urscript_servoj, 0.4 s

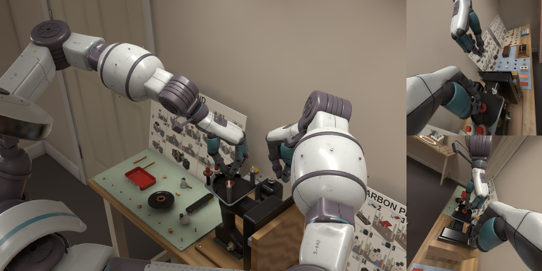R joints 122 60 -78 98 116 -78 -39, 697 -256 1135, -1 -4 -100, 20 98 -4, 0, tips 21 48 153, 25 68 155, 9 55 85. L joints 136 33 -102 114 76 -51 45, 670 -84 1079, 3 -4 -100, -71 70 -5, 5, tips 21 -44 153, 34 -70 155, 9 -69 154. Torso joints 424. Base. Camera -111 -908 1948, 53 63 -56, 75 -67 -4
servoj([2.1233, 1.0428, -1.3586, 1.7186, 2.0183, -1.3554, -0.6741]) # right
rq_move(255) # right
set_thumb([0.021, 0.048, 0.153]) # right
set_index([0.025, 0.068, 0.155]) # right
set_middle([0.009, 0.055, 0.085]) # right
servoj([2.3742, 0.5791, -1.7736, 1.9969, 1.3213, -0.8925, 0.7918]) # left
rq_move(245) # left
set_thumb([0.021, -0.044, 0.153]) # left
set_index([0.034, -0.070, 0.155]) # left
set_middle([0.009, -0.069, 0.154]) # left
set_torso([0.424])
set_base([0.000, 0.000, 0.0000])

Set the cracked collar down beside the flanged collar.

servoj([2.1245, 1.0417, -1.3584, 1.7189, 2.0178, -1.3559, -0.6725]) # right
set_thumb([0.022, 0.052, 0.152]) # right
set_index([0.025, 0.065, 0.154]) # right
set_middle([0.009, 0.055, 0.084]) # right
servoj([2.4369, 0.6016, -1.7416, 1.9811, 1.4341, -0.9246, 0.7219]) # left
rq_move(255) # left
set_thumb([0.023, -0.058, 0.149]) # left
set_index([0.032, -0.060, 0.152]) # left
set_middle([0.008, -0.064, 0.152]) # left
